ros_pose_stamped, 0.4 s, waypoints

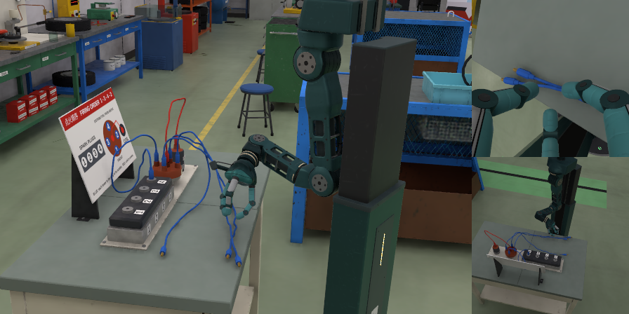R 230 178 936, -13 56 -82, 22 -79 -57, 32, tips 0 -24 152, 21 12 152, -21 12 152. Base. Camera -704 1374 1659, 57 -74 -34, -79 -62 3
pose: {position: {x: 0.2299, y: 0.1778, z: 0.9362}, orientation: {x: -0.945, y: -0.127, z: 0.027, w: 0.299}}
gripper: {position: 0.0316}
thumb: {thumb_x: 0.0000, thumb_y: -0.0241, thumb_z: 0.1523}
index: {index_x: 0.0208, index_y: 0.0120, index_z: 0.1521}
middle: {middle_x: -0.0209, middle_y: 0.0121, middle_z: 0.1523}
base: {forward: 0.0000, left: 0.0000, turn_left: 0.000}

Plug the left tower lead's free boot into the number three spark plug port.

pose: {position: {x: 0.1764, y: 0.2600, z: 0.9175}, orientation: {x: -0.858, y: -0.230, z: 0.121, w: 0.444}}
gripper: {position: 0.0317}
thumb: {thumb_x: 0.0000, thumb_y: -0.0234, thumb_z: 0.1524}
index: {index_x: 0.0203, index_y: 0.0120, index_z: 0.1521}
middle: {middle_x: -0.0211, middle_y: 0.0125, middle_z: 0.1524}
